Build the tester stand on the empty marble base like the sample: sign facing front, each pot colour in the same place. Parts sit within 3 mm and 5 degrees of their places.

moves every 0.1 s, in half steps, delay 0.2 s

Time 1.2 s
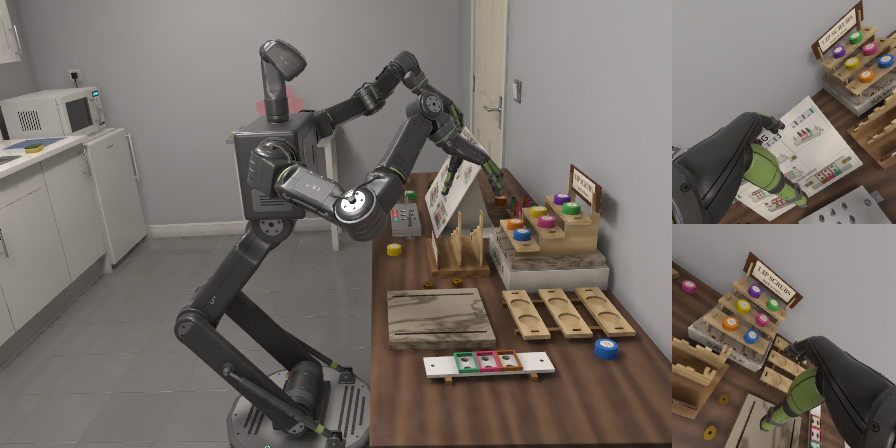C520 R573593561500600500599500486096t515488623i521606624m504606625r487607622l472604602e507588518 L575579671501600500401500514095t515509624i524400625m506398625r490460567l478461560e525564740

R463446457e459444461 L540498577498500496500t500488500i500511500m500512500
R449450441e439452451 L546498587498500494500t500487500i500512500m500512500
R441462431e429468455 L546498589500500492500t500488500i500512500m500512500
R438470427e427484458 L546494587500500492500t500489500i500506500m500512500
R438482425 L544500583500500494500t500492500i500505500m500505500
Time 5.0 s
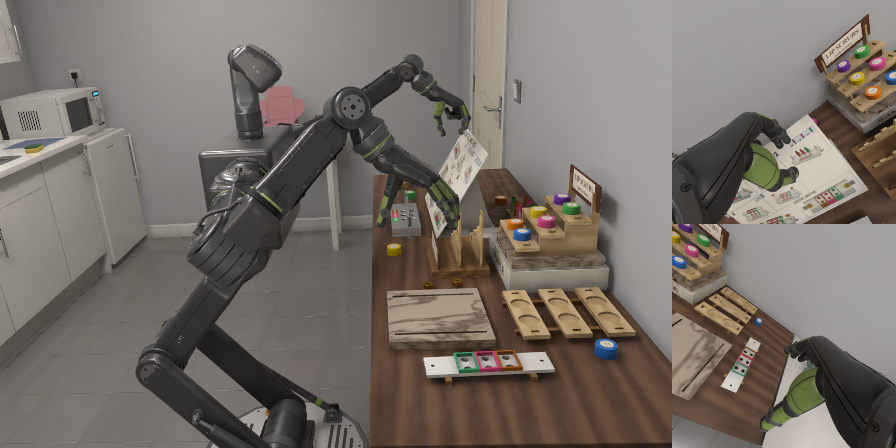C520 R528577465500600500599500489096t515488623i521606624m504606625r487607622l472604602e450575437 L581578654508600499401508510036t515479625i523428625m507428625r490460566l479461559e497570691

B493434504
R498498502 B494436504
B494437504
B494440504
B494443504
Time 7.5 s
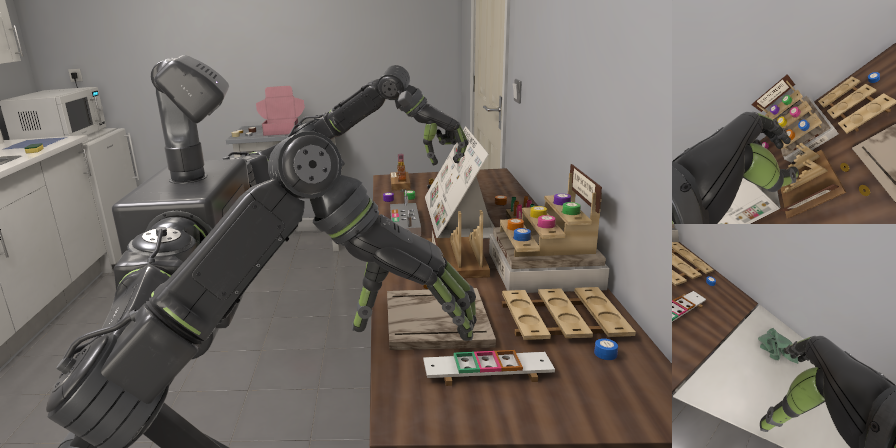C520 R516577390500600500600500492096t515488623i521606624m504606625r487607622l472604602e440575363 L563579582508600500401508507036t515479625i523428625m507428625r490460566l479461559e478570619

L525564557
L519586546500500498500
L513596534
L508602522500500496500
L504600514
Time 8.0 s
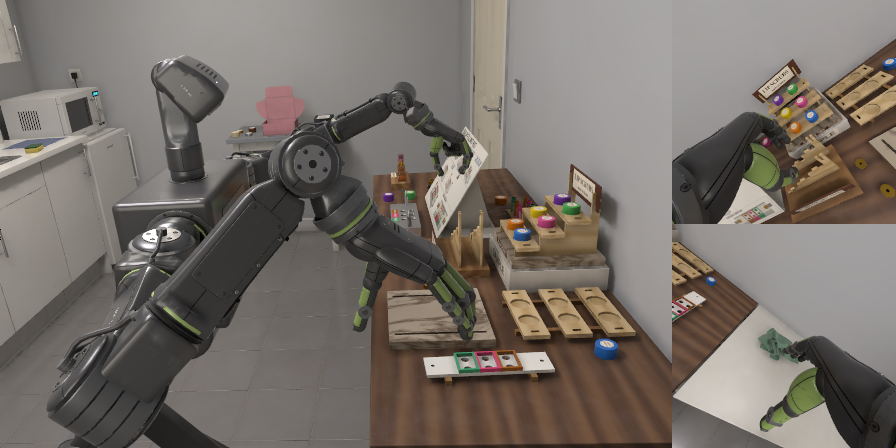C520 R516577390500600500600500492096t515488623i521606624m504606625r487607622l472604602e440575363 L570595595508600500401508507036t515479625i523428625m507428625r490460566l479461559e474576622

L502598508
L500590506500500498500
L498570504e492506504
L498548502e494504502
L498520500
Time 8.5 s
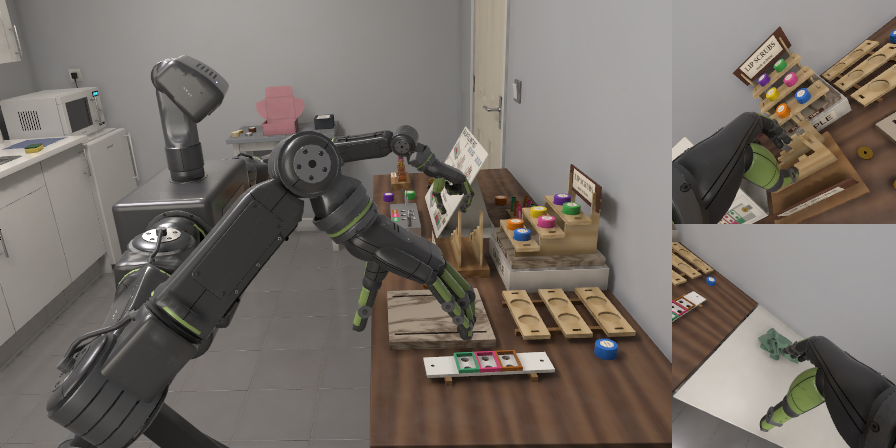C520 R516577390500600500600500492096t515488623i521606624m504606625r487607622l472604602e440575363 L571621598510599500401510508036t515479625i523428625m507428625r490460566l479461559e469582624

L498506498
hold
hold
hold
hold
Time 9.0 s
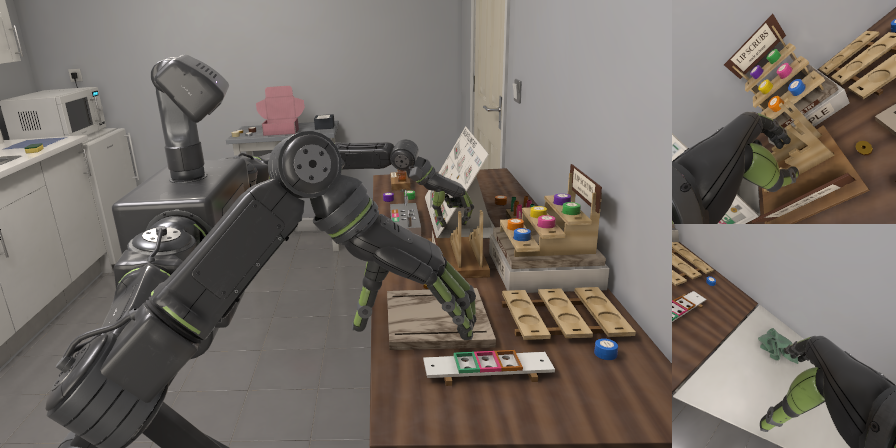C520 R516577390500600500600500492096t515488623i521606624m504606625r487607622l472604602e439575363 L571626598511599500401511507036t515479625i523428625m507428625r490460566l479461559e469582624

L502516500498500498500t500494500i500504500m500504500
L504534498
L506548498t500494500i500504500m500504500
L506548498t500495500i500504500m500504500
L504542500t500495500i500504500m500504500
L502532500t500495500i500504500m500504500
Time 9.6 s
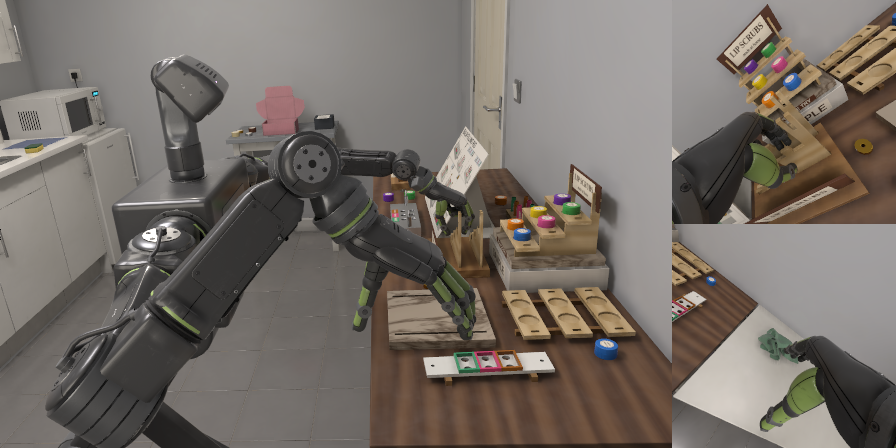C520 R516577390500600500600500492096t515488623i521606624m504606625r487607622l472604602e439575363 L573635597511599499401511507024t515472625i523433625m507433625r490460566l479461559e471585623

L500516500t500496500i500504500m500504500
Lt500495500i500504500m500504500
Lt500495500i500505500m500504500
Lt500495500i500505500m500504500
Lt500495500i500505500m500504500
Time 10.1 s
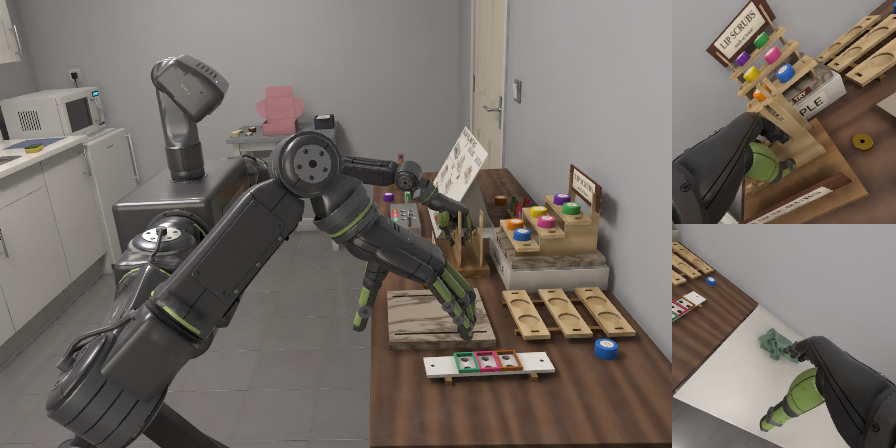C520 R516577390500600500600500492096t515488623i521606624m504606625r487607622l472604602e439575363 L574640597511599499401511507010t515465625i523439625m507439625r490460566l479461559e471587623

Lt500495500i500505500m500505500
Lt500498500i500505500m500505500
Lt500495498i500502499m499501499
Lt501488496i499504498m499503498r500500498l500500499
Lt502481493i498506497m499505497r500500497l500500497
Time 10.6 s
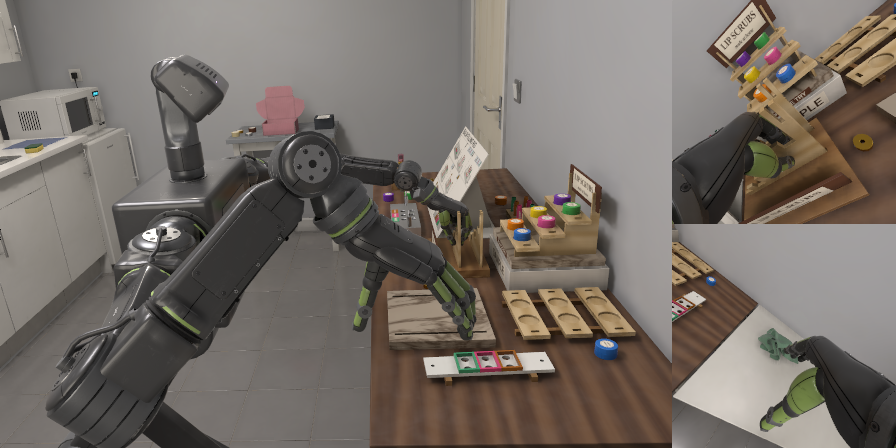C520 R516577390500600500600500492096t515488623i521606624m504606625r487607622l472604602e439575363 L574640597511599499401511507003t515462625i524444626m507444626r490460566l479461559e471586623

Lt502481493i498508497m500507497r500500497
Li498509496m500508496r500500497l501500497
L498494500r500500497
L498478500r500500497l501499498
L498458498r500500497l500500498
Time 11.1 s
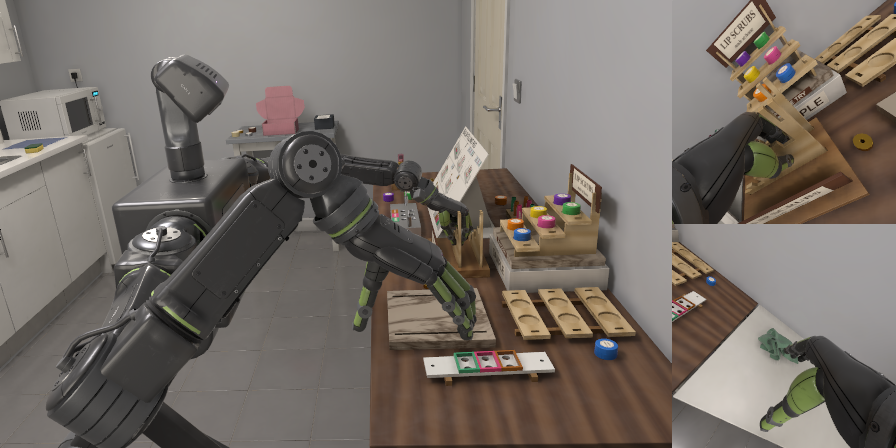C520 R516577390500600500600500492096t515488623i521606624m504606625r487607622l472604602e439575363 L574640597511599499401511507001t515460624i523444625m507443625r490460562l479461555e471586623

L496444498500498500500
L496438494500492502500r500499497l500500498
L496442488498480504500
L494446480496472506500
L492454476496468506500i499509497r499499499l500499499
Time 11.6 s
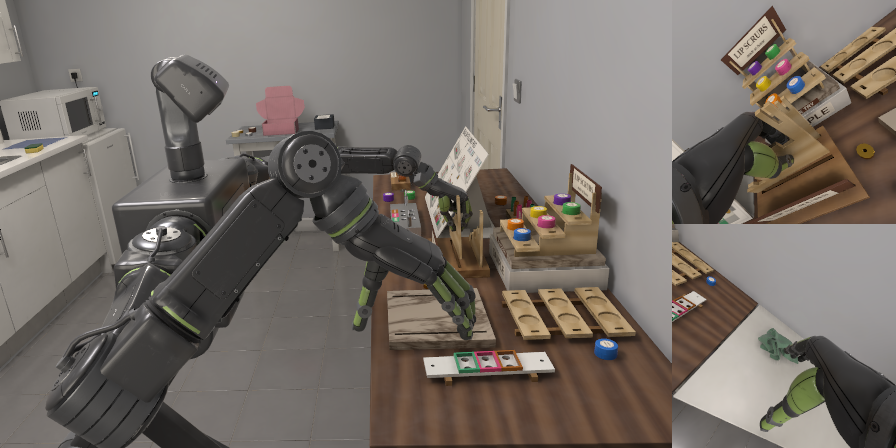C520 R516577390500600500600500492096t515488623i521606624m504606625r487607622l472604602e439575363 L573627596510599499400510500001t515460625i523444625m507443625r490459558l479460552e472583623

L493462472498466506500e524488488
L491470468498466508500e530488485
L489474466498466508500r500499499l500499499e532490483
L489480462496466506500
L489480460496466506500
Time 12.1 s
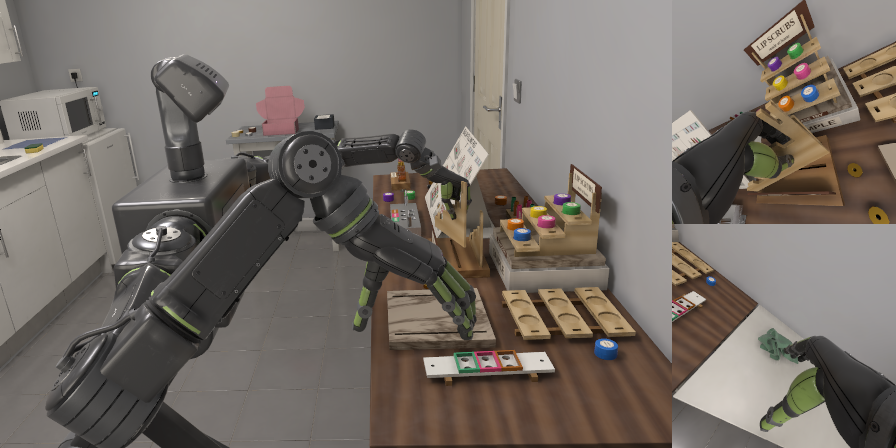C520 R516577390500600500600500492096t515488623i521606624m504606625r487607622l472604602e440575363 L571618588504600498405503469001t515460625i524444625m507443625r490458557l478459551e478581619

L487486460498466508500
L489490460498466508500
L489492460498466506500
L489494460496466506500
L487496458496466508500
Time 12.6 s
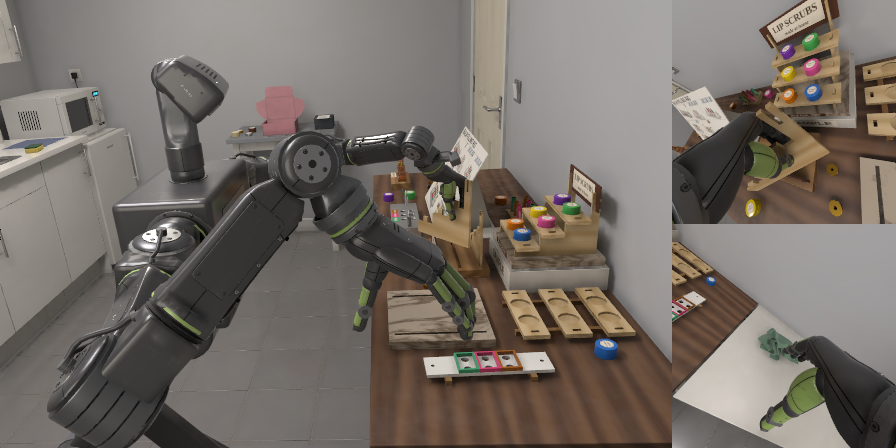C520 R516577390500600500600500492096t515488623i521606624m504606625r487607622l472604602e440575363 L568614577500600495420497440001t515460625i524444625m507443625r490458556l478459551e488580612

L487498460496466508500
L487500460498468508500e537492463
L487502460498468508500e535484463
L487504460496466506500e533484463
L487508460496466506500e531486463
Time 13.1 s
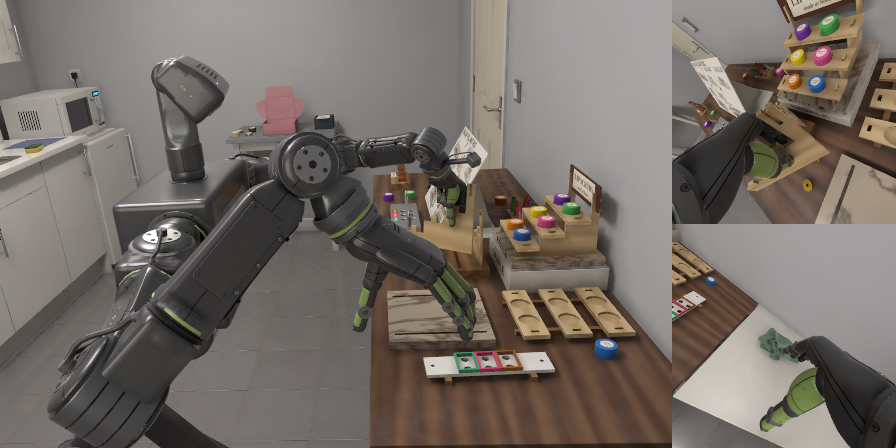C520 R516577390500600500600500492096t515488623i521606624m504606625r487607622l472604602e440575363 L565615566495599491443490418001t515460625i524444625m507443625r490458556l478459551e498578603

Re498500500 L489512462496466506500e529484463
L489516464496466506500e523486466
Re498498502 L489522468496466508500e523490464
L491528472496466508500e519492468
L492542478498468506500e517496470
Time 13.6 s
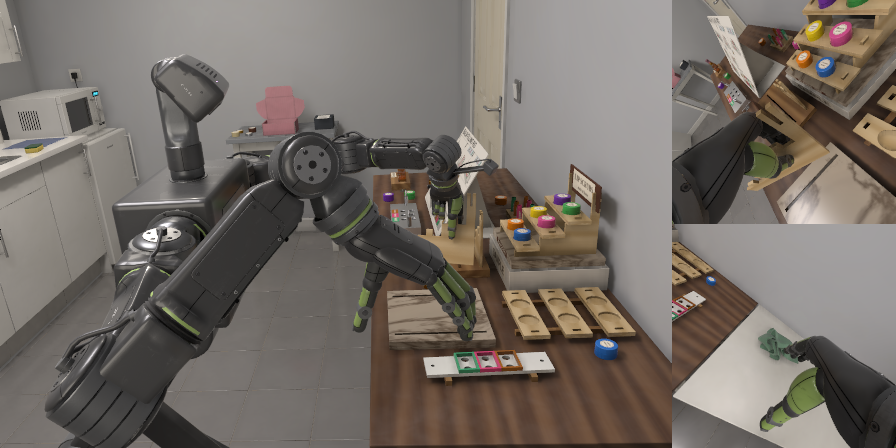C520 R516577390500600500600500492096t515488623i521606624m504606625r487607622l472604602e439574363 L562619555493599485473484405001t515460625i524444625m507443625r490458556l478459551e505575593

L494548482498474504500e512494476
L494550490498484504500e506496486
L496538498498494502500e504496492
L498520504e500500500
Re504504500 Le500498500
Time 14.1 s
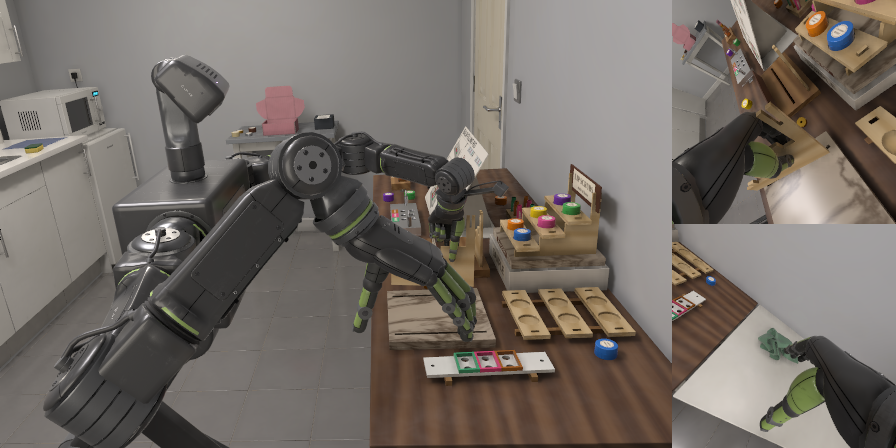C520 R516577390500600500600500492096t515488623i521606624m504606625r487607622l472604602e439574363 L560631550492598482493481402001t515460625i524444625m507443625r490458556l478459551e508574588

hold
hold
L498496500
hold
L498500502
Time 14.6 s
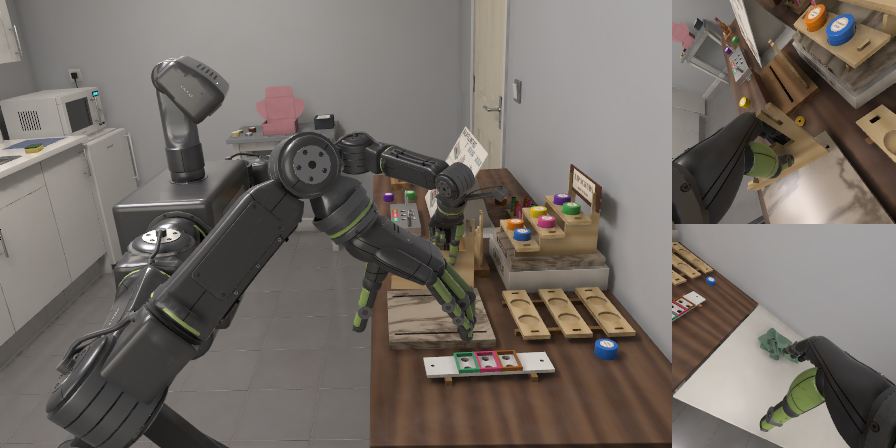C520 R516577390500600500600500492096t515488623i521606624m504606625r487607622l472604602e439575363 L561632550492598482492481402001t515460625i524444625m507443625r490458556l478459551e508573588

hold
L500500504
hold
L498498502
hold
L498500502502498500500
L500504502504496502500t503482493i497509497r500499499e504494490
Re502500500 L500508502506496502500e510490480
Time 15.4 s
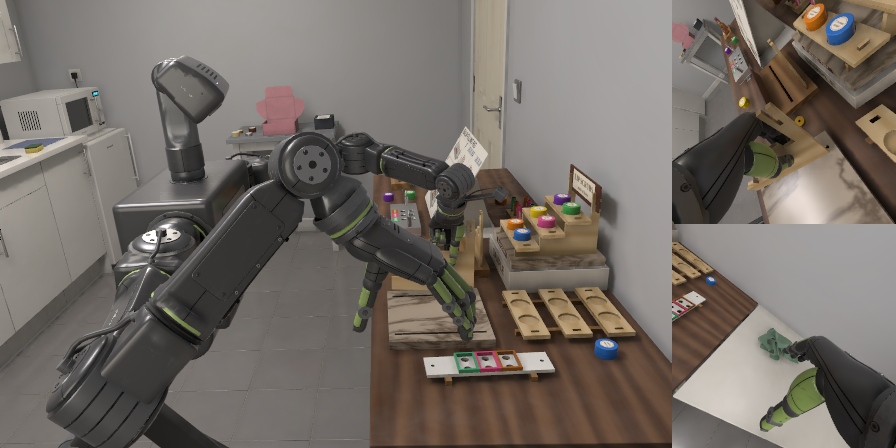C520 R516577390500600500600500492096t515488623i521606624m504606625r487607622l472604602e439575363 L561633550492598482492481402001t515460625i524444625m507443625r490458556l478459551e508574588

L500508502508496502500e508488480
L498508504508496502500
L498502504
L498502504
L498500506
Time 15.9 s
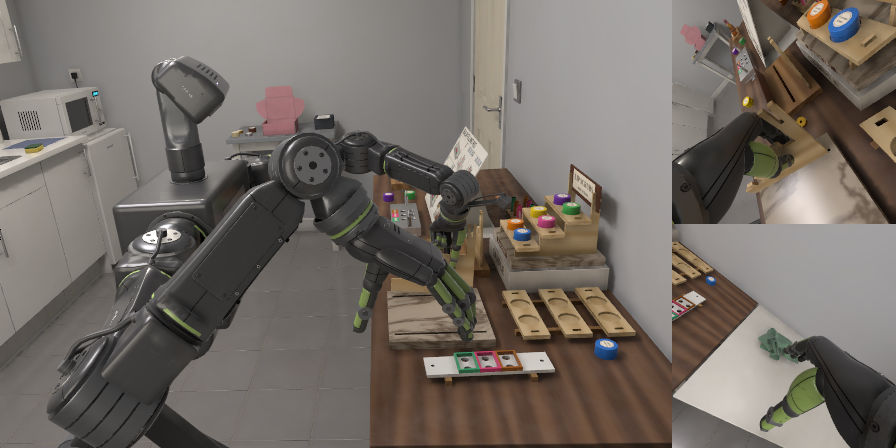C520 R516577390500600500600500492096t515488623i521606624m504606625r487607622l472604602e440575363 L561635551491599488496487401001t516460625i523444626m507443625r490457556l478459551e510572584

L500500506
L500500506
L498502502504500500500
L496500496510500500500e508492480
L496500490516500500500e513482466
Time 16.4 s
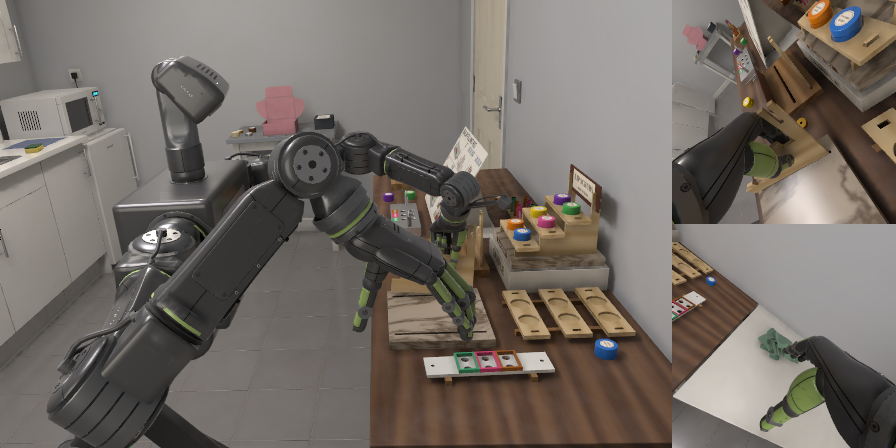C520 R516577390500600500600500492096t515488623i521606624m504606625r487607622l472604602e440575363 L561636552491599488496488401001t516460625i523444626m507443625r490457555l478459551e510572584

L498500488516500498500e513482464
L498502488516500498500e513488462
L498502490514500498500e511492466
L498502490512500498500e511494466
L498500494508500500500e506494476
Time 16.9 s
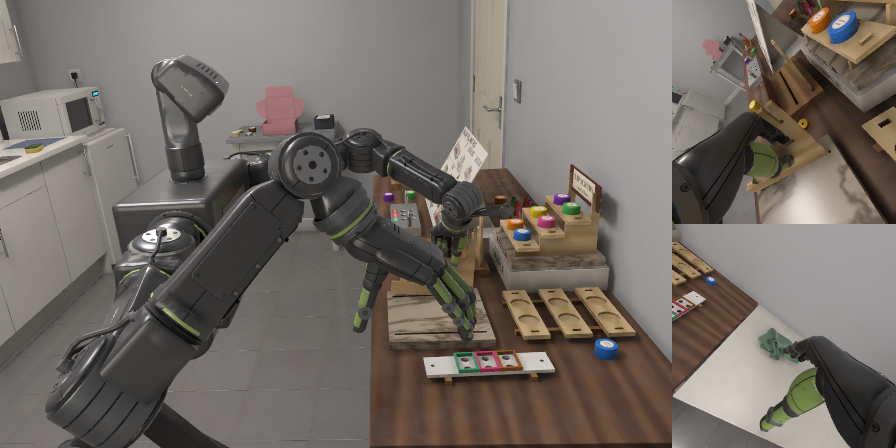C520 R516577390500600500600500492096t515488623i521606624m504606625r487607622l472604602e439575363 L561637549491600502496501400001t515460625i523444626m507443625r490457555l478459551e513569575

hold
hold
hold
hold
hold
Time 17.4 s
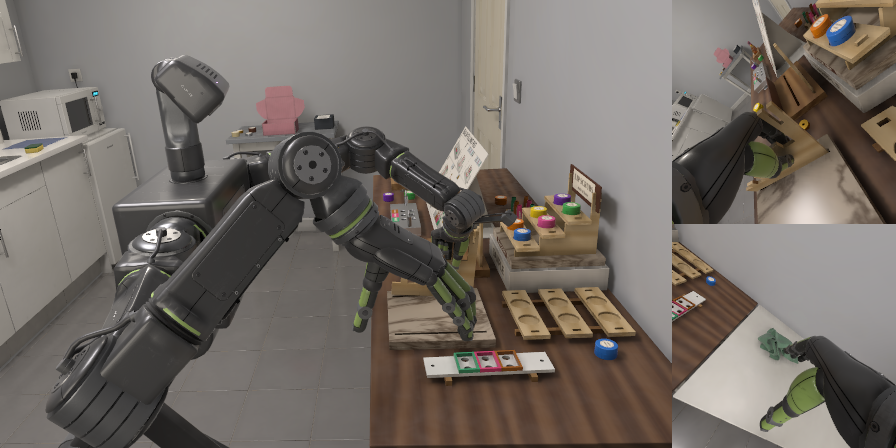C520 R516577390500600500600500492096t515488623i521606624m504606625r487607622l472604602e439575363 L561637548491599507496506400001t515460625i523444625m507443625r490457555l478459551e514568573

hold
L498498504
hold
hold
hold
L500498500502500498500
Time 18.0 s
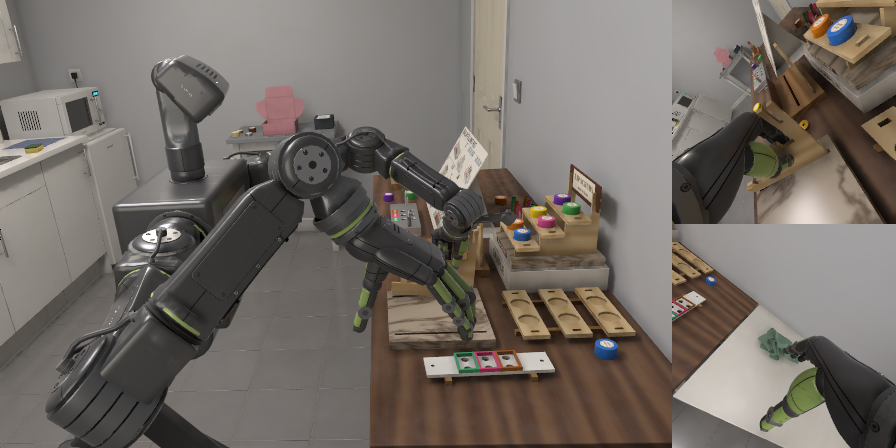C520 R516577390500600500600500492096t515488623i521606624m504606625r487607622l472604602e439575363 L561637548491599506496506400001t515460625i523444625m507443625r490457555l478459551e513568573

L504500498504502498500
L502502498504502496500
L496502500502500494500
L492504502500500492500
L490504504498500490500
L490506504498500492500
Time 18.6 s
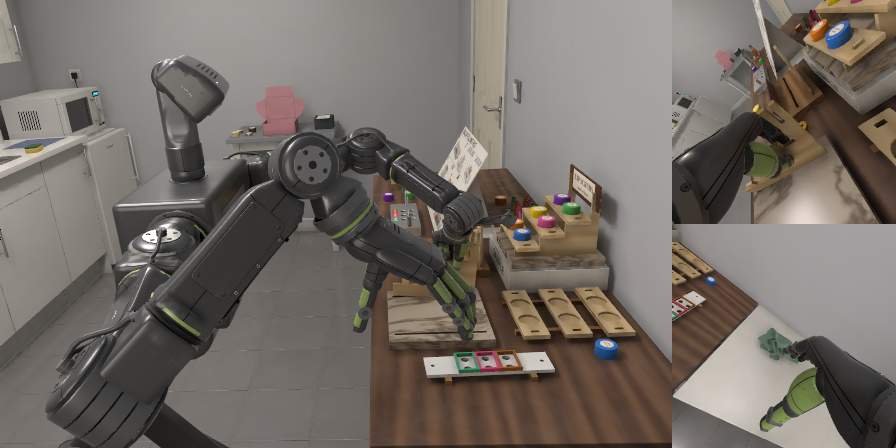C520 R516577390500600500600500492096t515488623i521606624m504606625r487607622l472604602e439575363 L561638548495599509496509400001t515460625i523444626m507443625r490457555l478459551e514568572

L494506502
hold
hold
L498500502
hold
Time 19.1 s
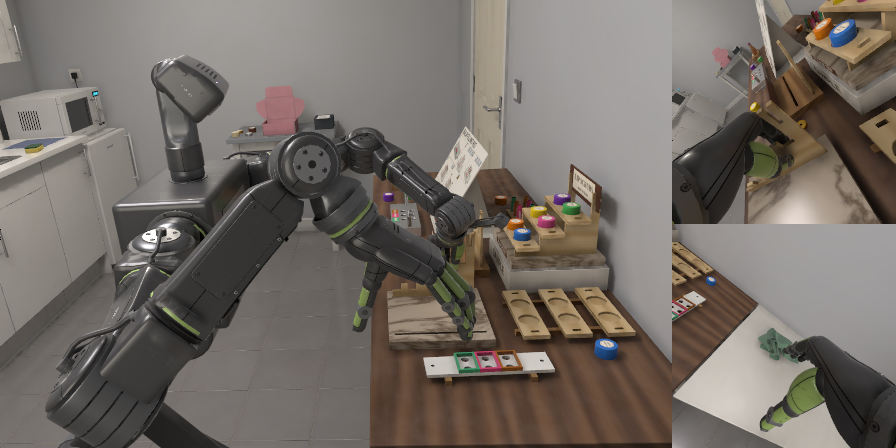C520 R516577390500600500600500492096t515488623i521606624m504606625r487607622l472604602e439575363 L560639548500600508496508400001t515460625i523444626m507443625r490457555l478459551e513569574

hold
Lt501491497i500504498m499504498
Lt499500500i500501500m500501500
Lt500502500i500498500m500498500
Lt500504500i500496500m500496500
Lt500511500i500489500m500489500r500501502l500501501
Lt500518499i500484500m500484500r500502506l501502505
Lt500514500i500489500m500489500r500501504l500501504
Lr500503504l500501503
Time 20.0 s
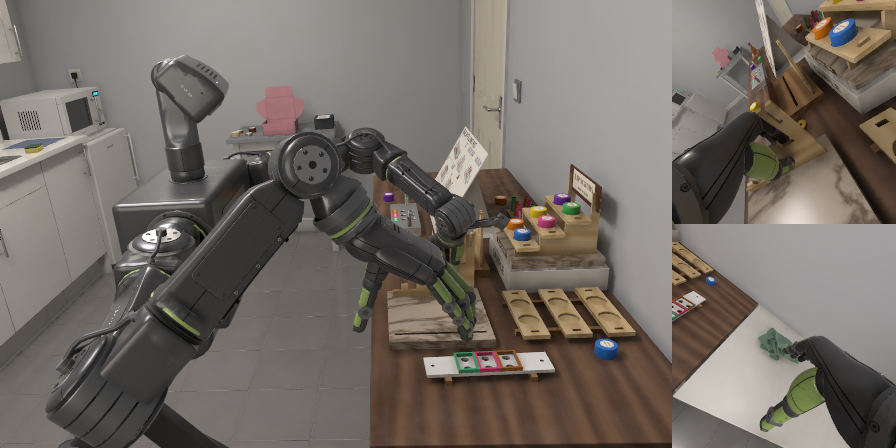C520 R516577390500600500600500492096t515488623i521606624m504606625r487607622l472604602e439575363 L560640548499600508496508400018t515468625i524436626m507435625r490458557l478459551e513569574

Lt500502500r500501505l500501504
hold
Lr500499503l501500503
Lr500500502
L498486502r500500501l501500501
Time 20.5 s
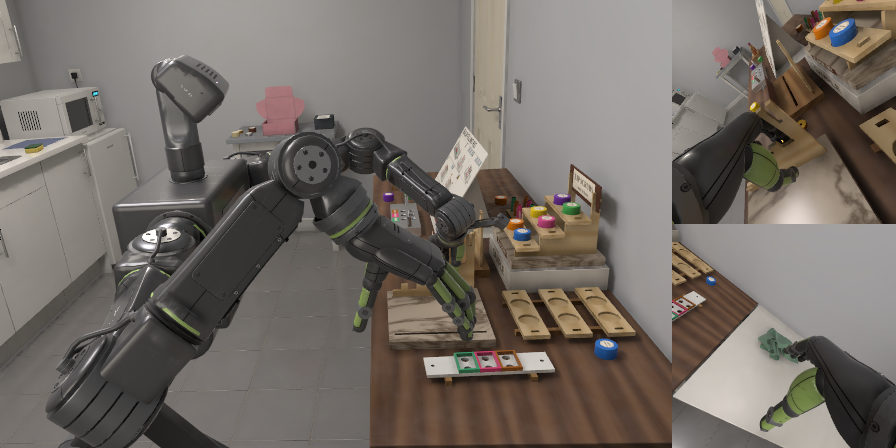C520 R516577390500600500600500492096t515488623i521606624m504606625r487607622l472604602e439575363 L560640548500600508496508400036t515479624i524428626m507427625r490460565l478461558e513569574

L498462502l500500501
L498436502e494454498
L500414502e488432496
L502406506500508500500
L502410514500520500500
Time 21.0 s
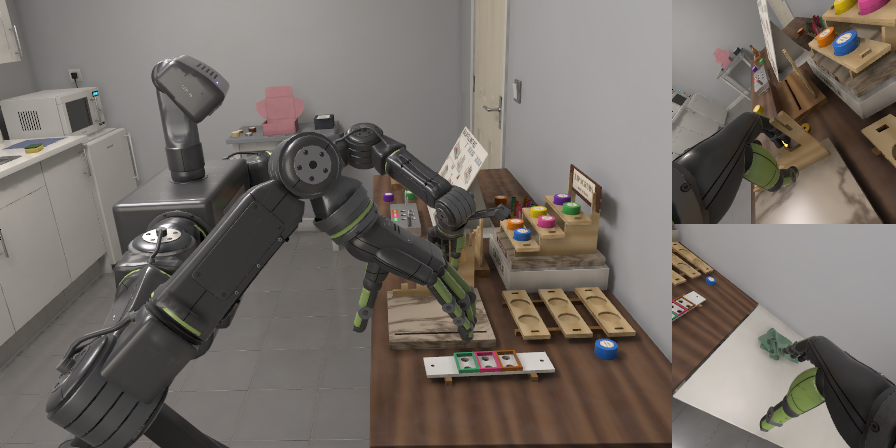C520 R516577390500600500600500492096t515488623i521606624m504606625r487607622l472604602e439575363 L560630548500600508496508400036t515479624i524428626m507427625r490460566l479461560e512560574

L506424522500530500500
L509440528500534500500
L513456532500536500500
L515464536500536498500
L517470542500536498500
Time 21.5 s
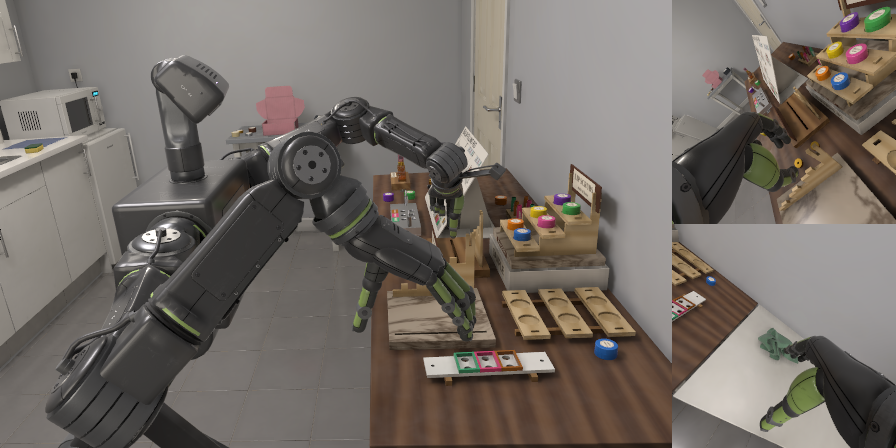C520 R516577390500600500600500492096t515488623i521606624m504606625r487607622l472604602e439575363 L562610553502600508473508404036t515479624i524428626m507427625r490460566l478461560e505550583

L517476546500536498500
L519482548500536500500
L521486548500534500500
L521490552500536498500
L521494552500536498500
